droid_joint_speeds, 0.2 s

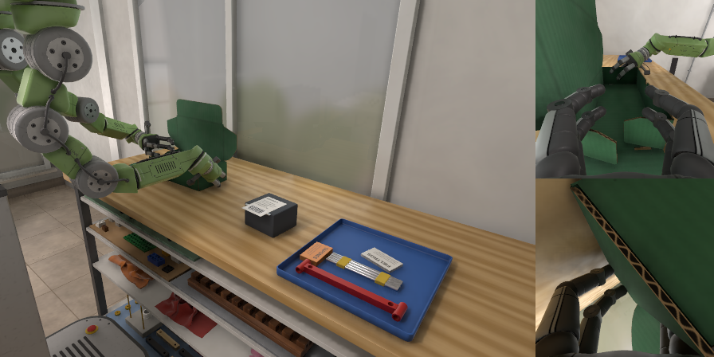R joints 7 -23 46 71 58 -56 -85, 600 -135 42, 76 42 -50, -6 81 58, 16, tips 18 -21 144, 18 11 140, -18 21 146, -18 -4 147. L joints 21 36 16 15 128 -138 26, 560 137 98, 0 -100 -9, -100 0 0, 55, tips 19 36 147, 18 -36 147, -18 -36 147, -18 35 146. Torso joints 716. Base. Camera -262 -1056 508, 74 57 -36, 62 -78 3

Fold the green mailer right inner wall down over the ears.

[0.16, 0.28, -0.49, -0.24, 0.76, 0.35, -0.79, 0.99, -0.001, -0.013, 0.008, 0.000, 0.017, 0.012, 0.000, 0.018, 0.014, 0.000, -0.018, 0.018, 0.00, 0.01, -0.02, 0.00, 0.00, 0.00, -0.01, 0.55, 0.000, 0.000, 0.000, 0.000, 0.000, 0.000, 0.000, 0.000, 0.000, 0.000, 0.006, -0.002, 0.000, 0.000, 0.000, 0.00]
